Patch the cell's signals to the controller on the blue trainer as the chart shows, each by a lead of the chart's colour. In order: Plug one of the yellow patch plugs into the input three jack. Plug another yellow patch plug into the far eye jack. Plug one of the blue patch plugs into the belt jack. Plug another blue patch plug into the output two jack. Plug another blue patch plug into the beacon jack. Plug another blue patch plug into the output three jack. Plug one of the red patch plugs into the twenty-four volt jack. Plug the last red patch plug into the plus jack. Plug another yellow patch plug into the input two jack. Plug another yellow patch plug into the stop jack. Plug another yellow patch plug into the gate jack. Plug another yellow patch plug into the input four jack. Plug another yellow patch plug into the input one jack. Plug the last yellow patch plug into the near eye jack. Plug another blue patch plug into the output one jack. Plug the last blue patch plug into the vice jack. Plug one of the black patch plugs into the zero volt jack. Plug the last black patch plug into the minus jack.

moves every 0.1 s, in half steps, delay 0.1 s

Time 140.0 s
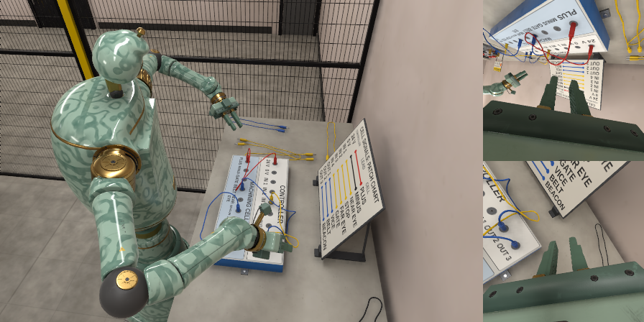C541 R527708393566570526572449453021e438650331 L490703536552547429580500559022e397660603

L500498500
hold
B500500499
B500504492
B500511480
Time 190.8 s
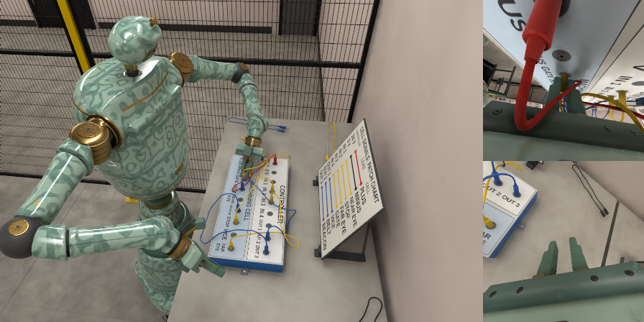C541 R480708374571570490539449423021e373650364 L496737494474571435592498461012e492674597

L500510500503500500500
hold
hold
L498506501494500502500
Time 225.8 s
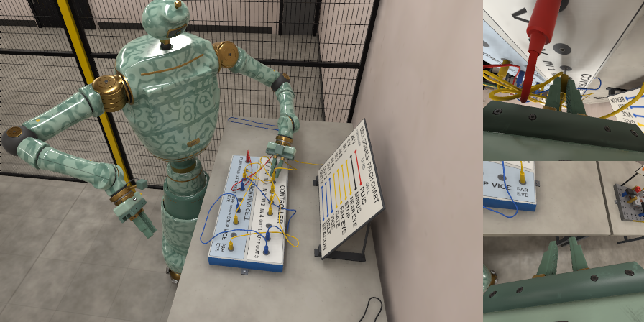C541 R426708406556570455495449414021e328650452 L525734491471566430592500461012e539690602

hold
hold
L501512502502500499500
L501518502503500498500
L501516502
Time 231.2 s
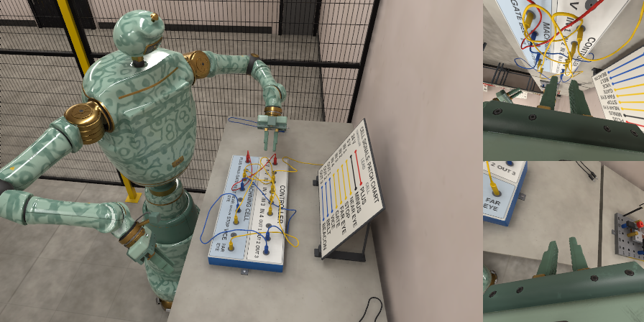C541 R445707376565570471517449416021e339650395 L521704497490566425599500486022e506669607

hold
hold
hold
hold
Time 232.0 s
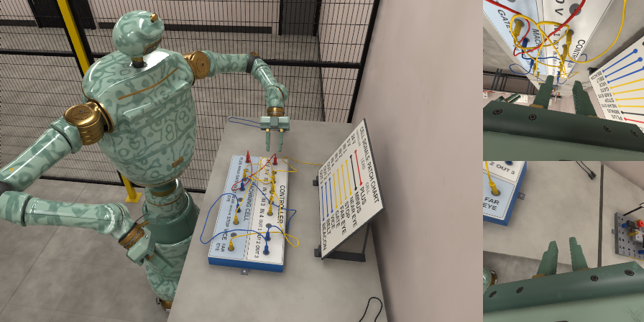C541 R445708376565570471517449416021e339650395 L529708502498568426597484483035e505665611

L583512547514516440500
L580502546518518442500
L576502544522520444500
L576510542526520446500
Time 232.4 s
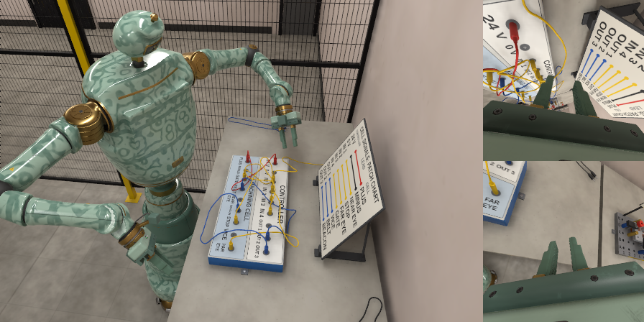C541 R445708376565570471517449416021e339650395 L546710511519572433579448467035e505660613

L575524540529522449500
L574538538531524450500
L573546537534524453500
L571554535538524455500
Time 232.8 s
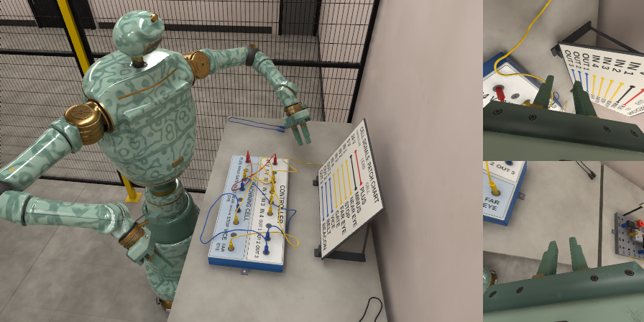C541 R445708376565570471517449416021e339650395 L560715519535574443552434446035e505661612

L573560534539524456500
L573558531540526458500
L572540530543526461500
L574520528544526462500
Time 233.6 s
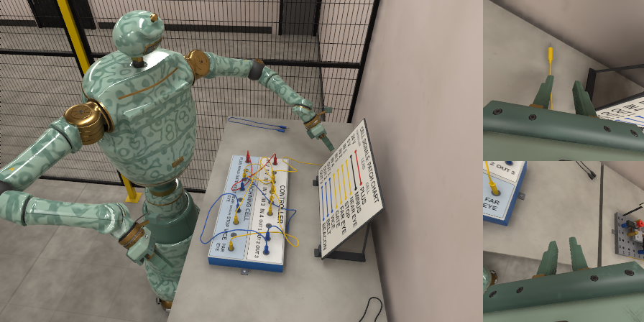C541 R445708376565570471517449416021e339650395 L595733533563572471484475405035e512674597

L584538503535518480500
L568530492520508489500
L538516490508502494500
hold
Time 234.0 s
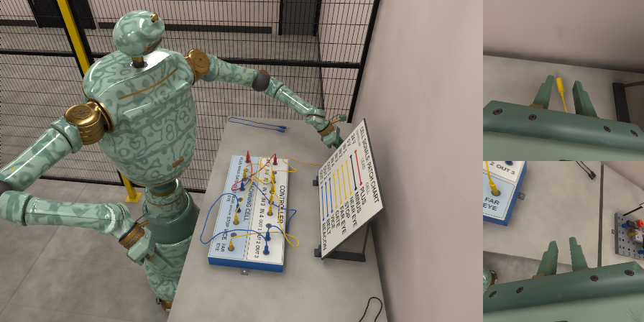C541 R445708376565570471517449416021e339650395 L610740533568570478472498404035e515679585

hold
L500498500500500500500
hold
L499500498
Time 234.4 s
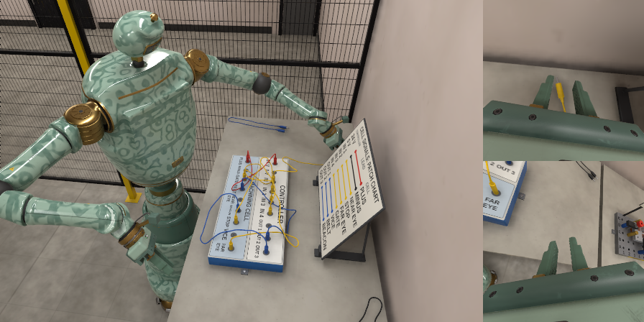C541 R445708376565570471517449416021e339650395 L611741533569569479471500404035e516679582

hold
L498502501
L498514501
L497526500
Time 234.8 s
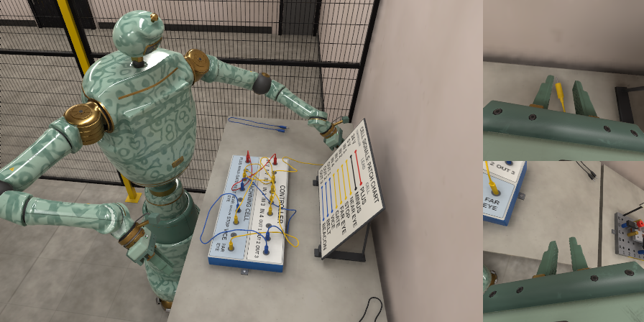C541 R445708376565570471517449416021e339650395 L611741532569569479471500404035e516679582

L497536500
L499538498
L499532498
L499522498
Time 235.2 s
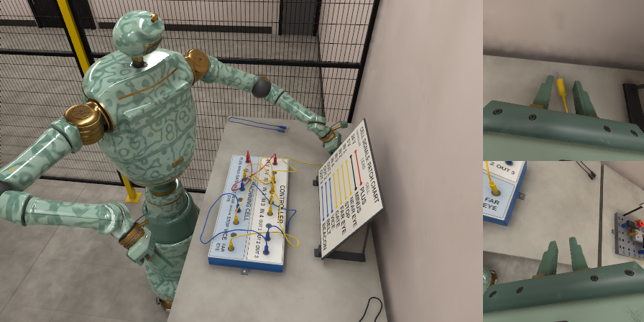C541 R445708376565570471517449416021e339650395 L611749532569569479471500404035e515683578

L498516501
L500512500
hold
hold
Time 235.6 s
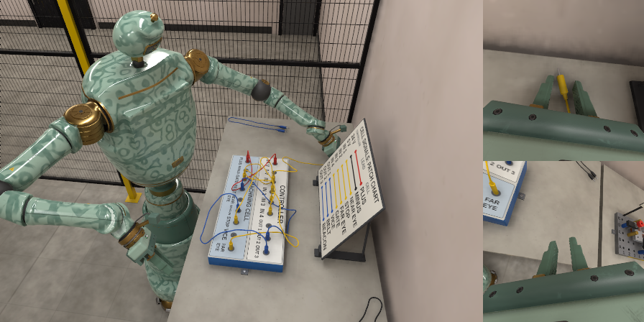C541 R445708376565570471517449416021e339650395 L611752532569569479471499404035e515684576

hold
L501504502498500501466
hold
hold
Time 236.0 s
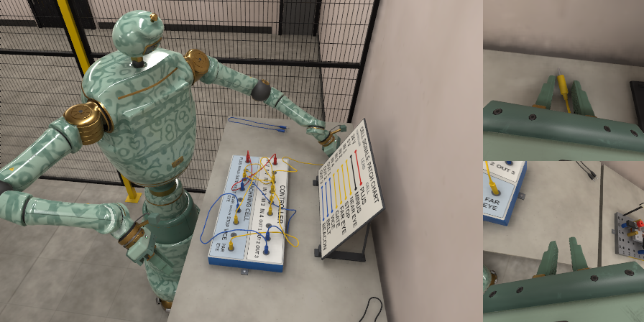C541 R445708376565570471517449416021e339650395 L611752533569569479472499404012e515684576

L499504498500500500500
hold
hold
L494480499
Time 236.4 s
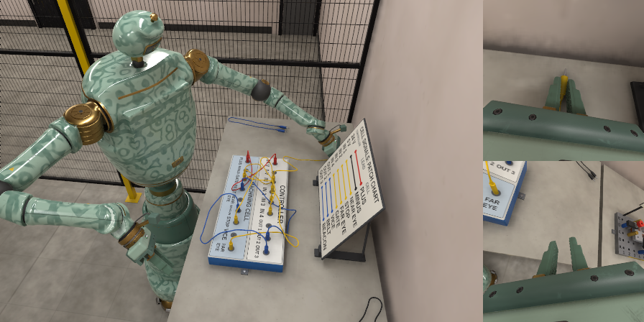C541 R445708376565570471517449416021e339650395 L611752533569569479472499404012e515684577

L488452502
L469422512498500501500
L444412519497500502500
L417418515492496506500
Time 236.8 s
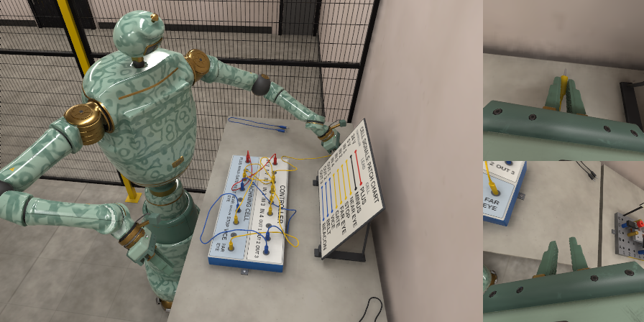C541 R445708376565570471517449416021e339650395 L608743533569569479472499404012e515680585

L397436502484492512500
L386452486475488520500
L384460472468486528500
L386462463465484533500
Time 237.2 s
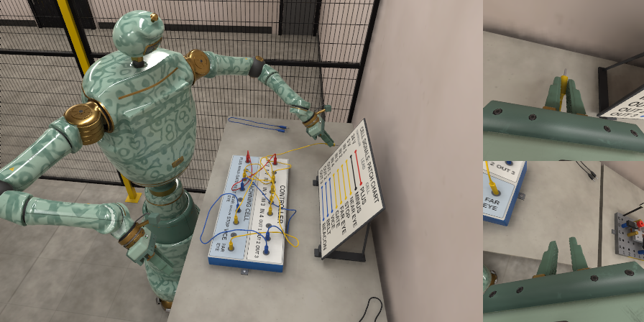C541 R445708376565570471517449416021e339650395 L588728534565572475478486403012e510668604

L391458456465482536500
L396446450466480537500
L402438447467480539500
L401448443467478542500
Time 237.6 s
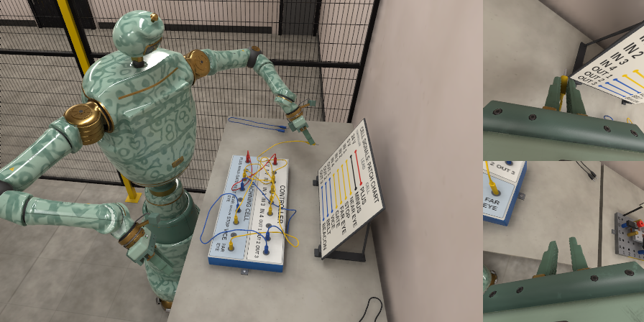C541 R445708376565570471517449416021e339650395 L562717524549579462501456410012e507659611

L399464437468476546500
L400478432469476550500
L400486429470476552500
L402488427474476554500
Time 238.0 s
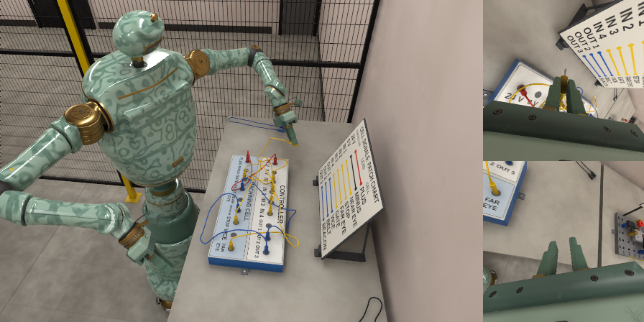C541 R445708376565570471517449416021e339650395 L542710511529582450533443425012e508663608

L403490426477476554500
L403490423482476555500
L404492421485476555500
L404492418488478556500
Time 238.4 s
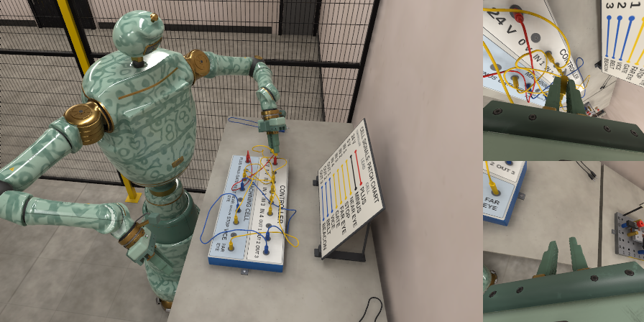C541 R445708376565570471517449416021e339650395 L521708495505580441567453443012e511675597

L405494419489480557500
L407504418494480556500
L412522422498482552500e484574418
L433556438500488538500e468572441
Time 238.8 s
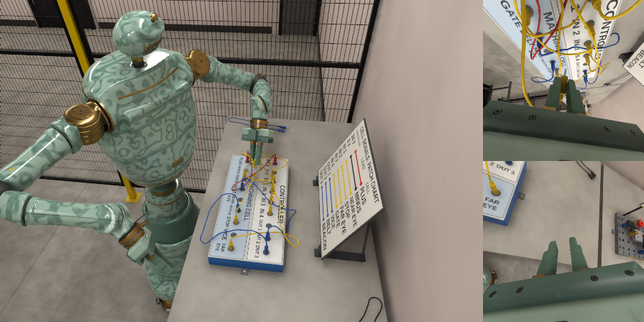C541 R445708376565570471517449416021e339650395 L503707479485575436587480456012e512685585

L456588458500492523500
L477592480500496510500
L489578493500498503500
L497544500500500500500
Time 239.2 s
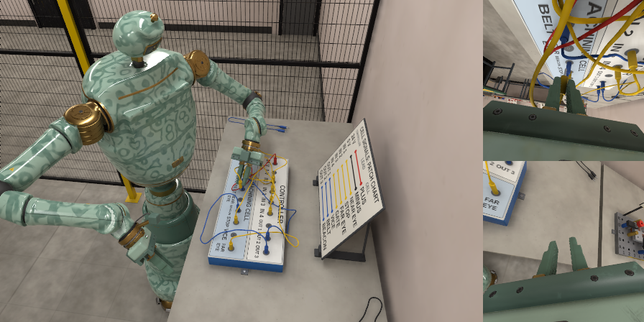C541 R445708376565570471517449416021e339650395 L492723469473571435592499462012e505698576

L501516502
hold
hold
hold
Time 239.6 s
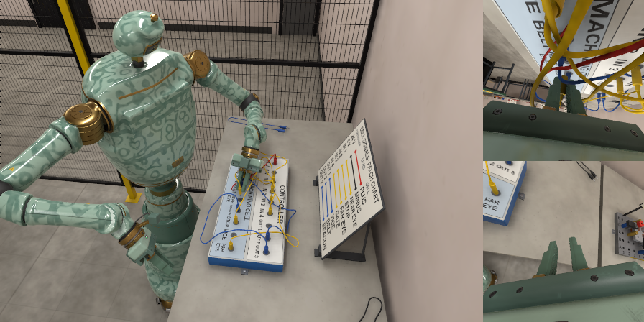C541 R445708376565570471517449416021e339650395 L492729469473571435592500462012e503700576

hold
L499510498
L499522496
L500520497
L500512500
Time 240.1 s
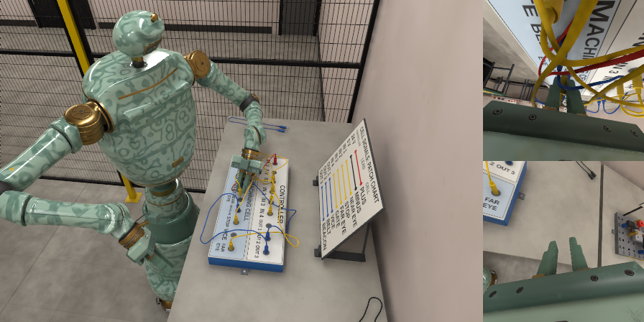C541 R445708376565570471517449416021e339650395 L492732468473571435592499461012e502701576

L498510501
L498510501
L500510500
L500510500
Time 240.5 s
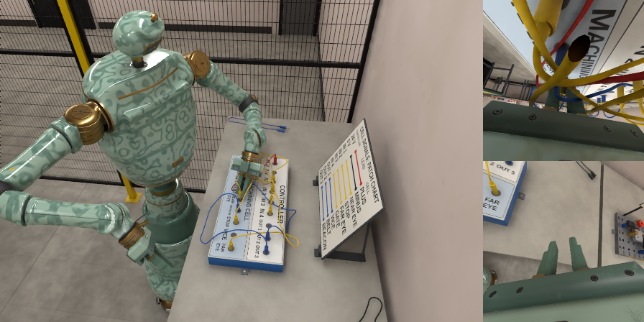C541 R445708376565570471517449416021e339650395 L492734468473571435592499462012e501702576

L500508500
hold
L500504500500500500500
hold
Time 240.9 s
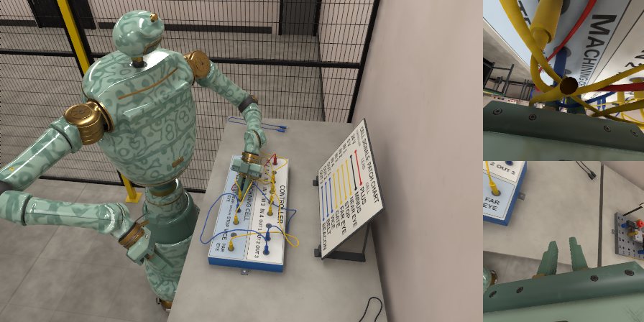C541 R445708376565570471517449416021e339650395 L492735468473571435592499462012e501702576

hold
L500508500502500499500
L501516502
hold
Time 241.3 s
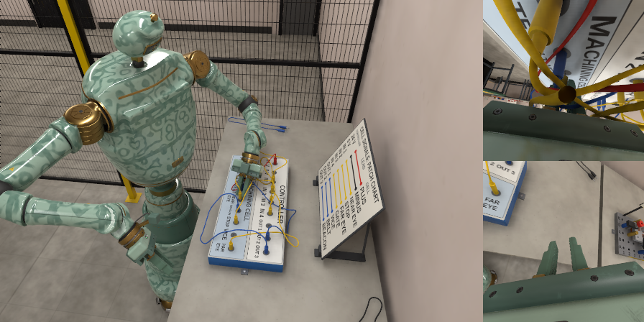C541 R445708376565570471517449416021e339650395 L492736468473571435592499461012e501702576

hold
hold
L501516502504498499500
L501520502
L501520502
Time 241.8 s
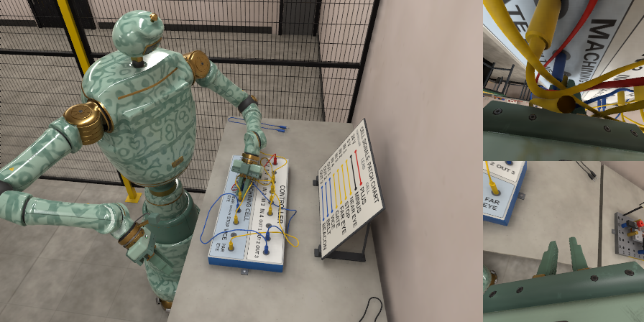C541 R445708376565570471517449416021e339650395 L492736468473571435592499461012e501702576

L501520502503500498500
hold
L501510502
L501506502500498500500
L501502502
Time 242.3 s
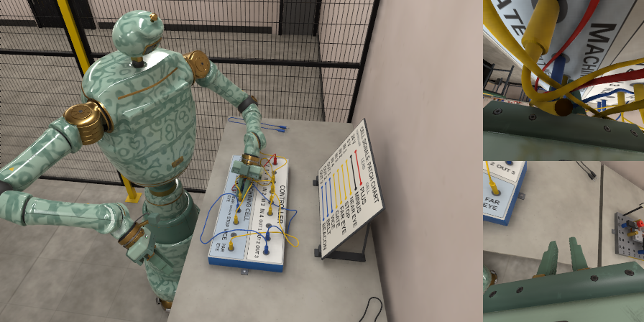C541 R445708376565570471517449416021e339650395 L492737468474571435592499461012e500703576

L501498502498500501500
L500494500
hold
hold
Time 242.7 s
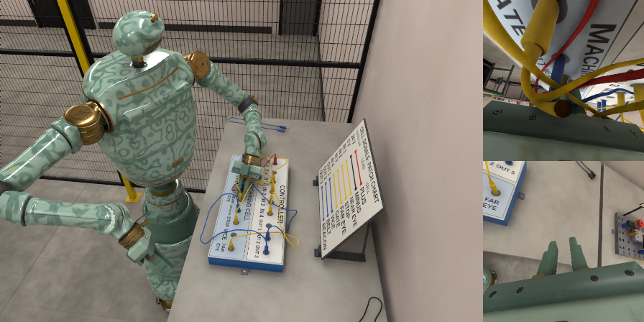C541 R445708376565570471517449416021e339650395 L492737468473571435592500461012e501702576

hold
L501496502
L500498500497500500510
hold
hold
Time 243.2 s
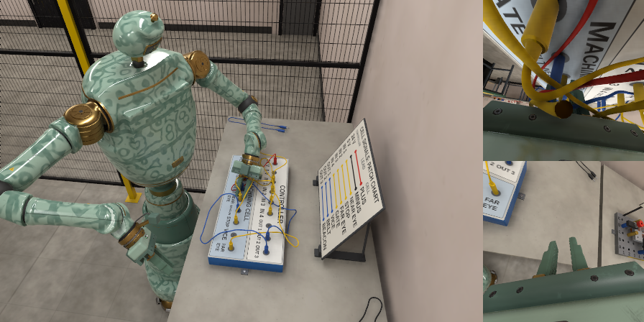C541 R445708376565570471517449416021e339650395 L492737468473571435592499461022e500702576

L500502503
L501498504
L506472521
L514440537
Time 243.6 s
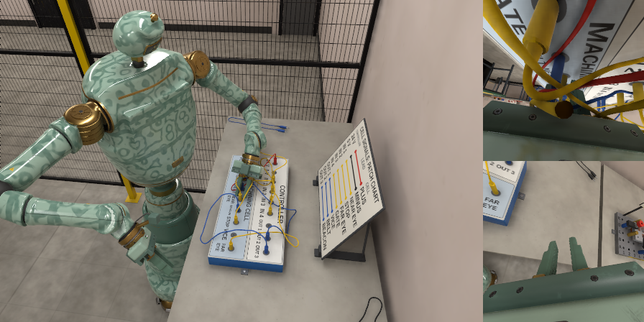C541 R445708376565570471517449416021e339650395 L493735470473571435592499462022e501701578

L516412543e523462535
L516400543502498503500
L523412564504494512500
L533436586507490522500
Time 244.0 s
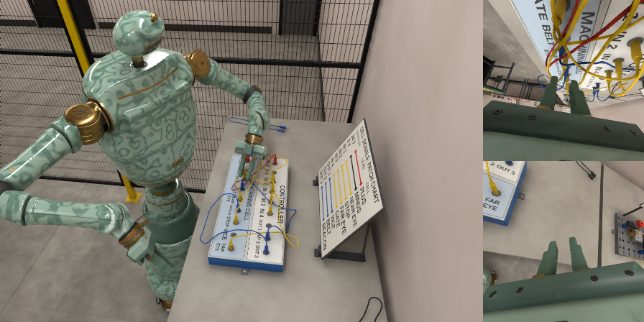C541 R445708376565570471517449416021e339650395 L496717478473571435593501463022e505695584

L538462603513482533500
L540482609518474542500
L539490604520466545500e475440584
L535492595520460545500e471438576
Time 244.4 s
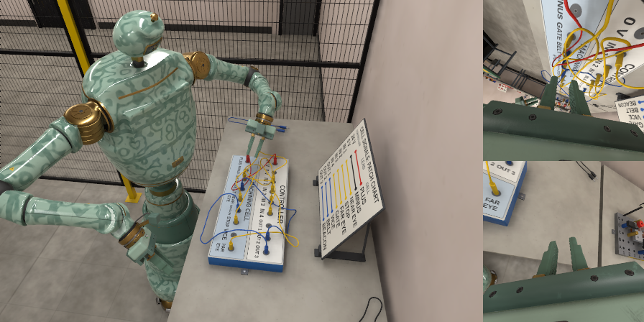C541 R445708376565570471517449416021e339650395 L505710500466570437594527479022e505681602

L531496588521456542500e472432568
L529496579520456541500e472436555
L528496570515454539500e460466547
L527498566514452537500e447504539
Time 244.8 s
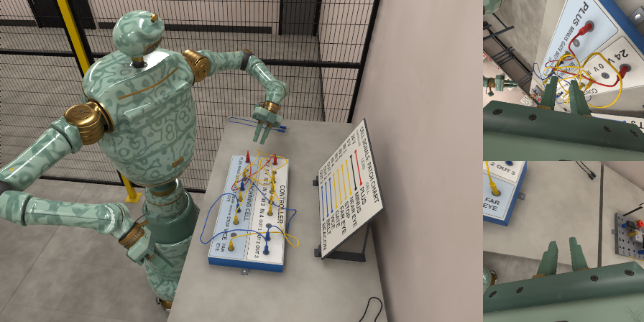C541 R445707376565570471517449416021e339650395 L512709518465568435582555514022e498668616

L524500565514450537500
L524502563513448536500
L524510560512446534500
L523518558510446533500
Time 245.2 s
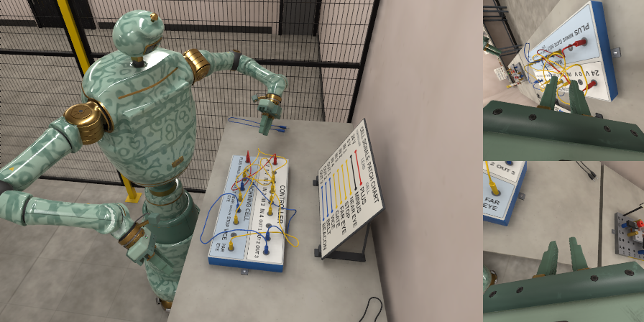C541 R445708376565570471517449416021e339650395 L517709532473565429554571545022e486671624

L521522555508446532500
L522528554505446532500
L524536553502444529500
L523542551501444530500
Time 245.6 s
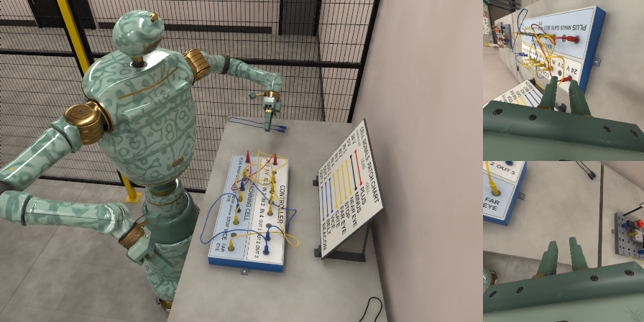C541 R445708376565570471517449416021e339650395 L522715544487564424514577562022e472678628

L519546549500444528500
L520548548498444527500
L522550547497444528500
L520550545494444528500
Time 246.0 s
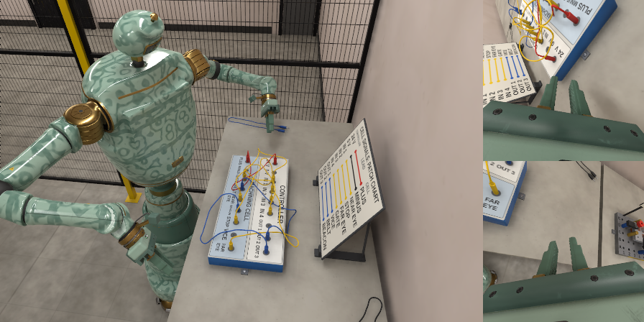C541 R445708376565570471517449416021e339650395 L527726557509561422466576556022e456686627

L520550545493444526500
L519546543491444525500
L519530543491444525500
L519514543490444526500
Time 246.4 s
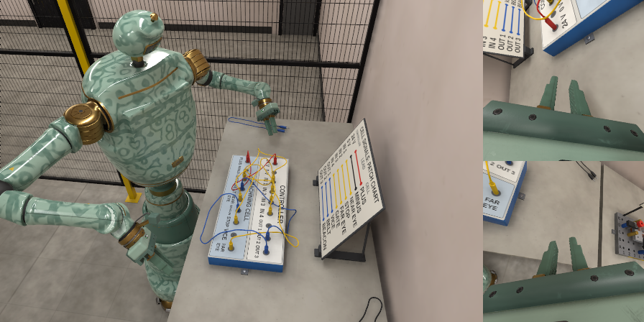C541 R445708376565570471517449416021e339650395 L531735565527560425437570533022e448691624

L519508543487444526500e457524478
L518508545486442524500
L519506543486442524500
L519504543486444524500
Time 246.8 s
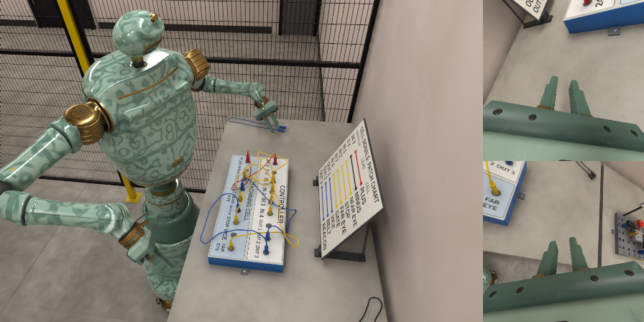C541 R445708376565570471517449416021e339650395 L534737575546560434419558495022e439696620

L520506541483446524500
L518506542482444522500
L518506542480444523500
L518506542480444523500
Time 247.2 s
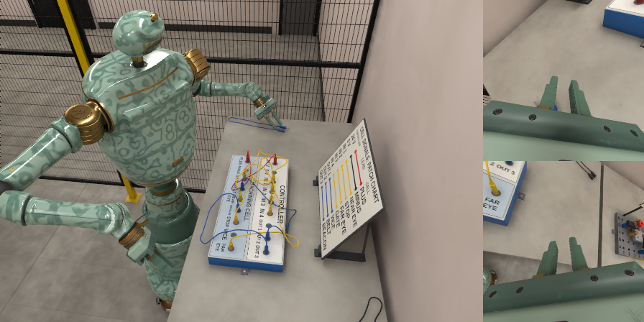C541 R445708376565570471517449416021e339650395 L538738586562561450422538450022e433701614

L519506543480444523500
L519506543480446523500
L518506545477446523500
L516508543479446522500
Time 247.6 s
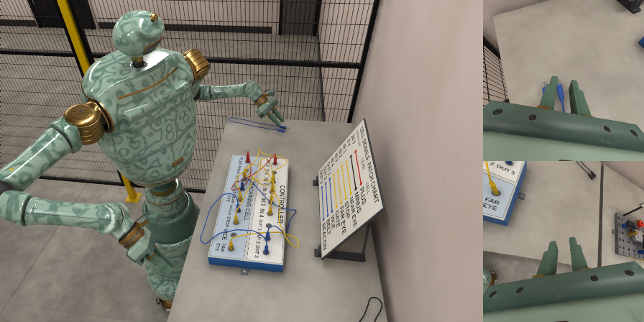C541 R445708376565570471517449416021e339650395 L542740595568565467445515418022e434705609

L517506540482454519500
L513504533486466514500
L508502519492480509500
hold
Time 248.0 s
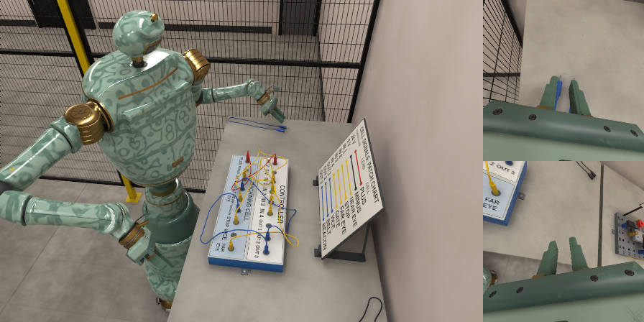C541 R445708376565570471517449416021e339650395 L545741602568569477467501406022e436708606

L501500502
L500500500
L500502500
L500514500502504499500
L500526500500506497500
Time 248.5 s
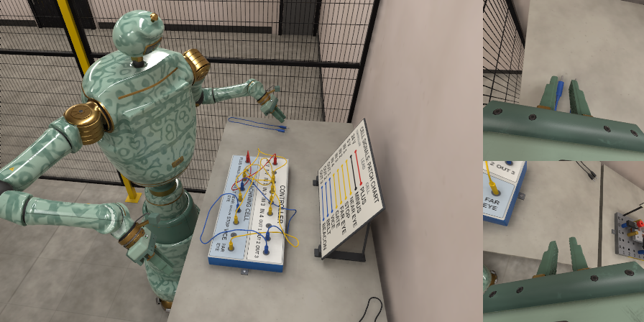C541 R445708376565570471517449416021e339650395 L545741602568570478468501405022e437708606

L500534503
L500536503500504500500
L500532500
L500524500
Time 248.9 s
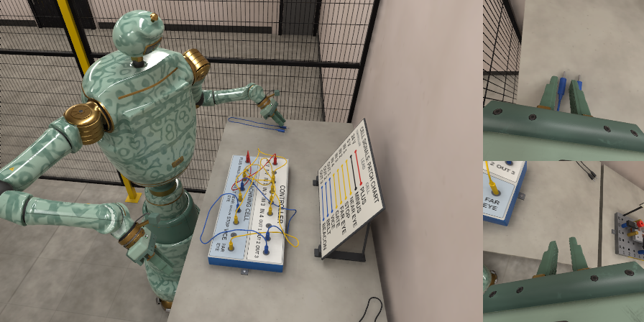C541 R445708376565570471517449416021e339650395 L545748602568569475465501406022e437710604

L498518501
L500512500
L500506500
hold
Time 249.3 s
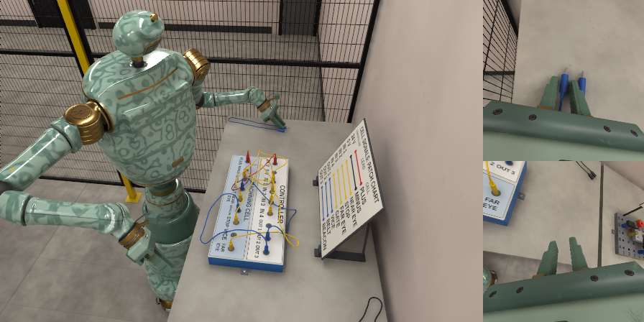C541 R445708376565570471517449416021e339650395 L545752602568569475464502407022e438710603

hold
L500504500500500500478
hold
hold
hold
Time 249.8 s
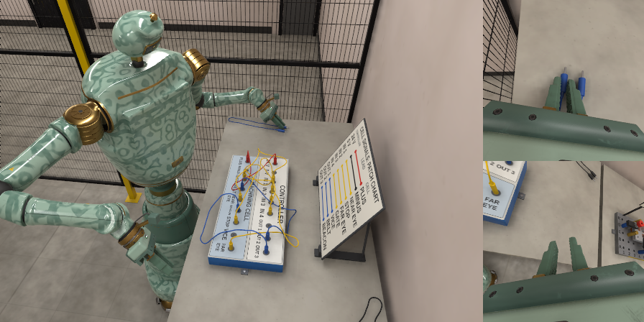C541 R445708376565570471517449416021e339650395 L545752602568569475464502407012e437711603

hold
hold
L499482493
L494464477501506502500
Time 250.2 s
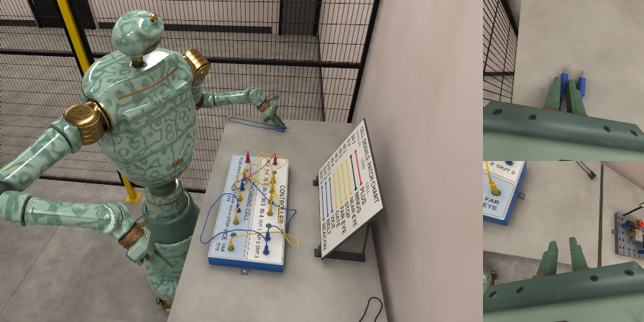C541 R445708376565570471517449416021e339650395 L545752602568569475464502407012e437711603

L487462439506524495500
L480468404507544489500
L479454394509552485500
L479434399510554484500
